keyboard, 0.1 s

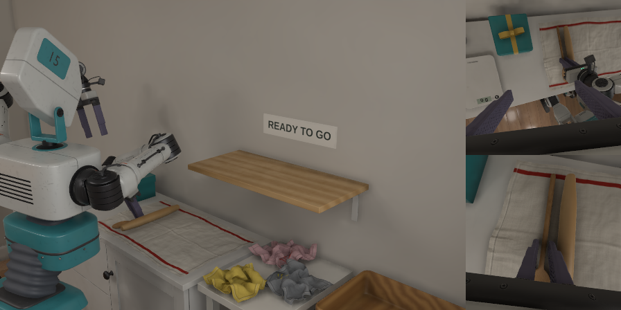R -378 781 1776, 28 91 31, 72 1 -69, 20. L -551 469 1887, 24 96 -12, 65 -26 -71, 128. Base. Camera 839, 0 29 96, 100 1 0

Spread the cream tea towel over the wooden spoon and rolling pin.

-
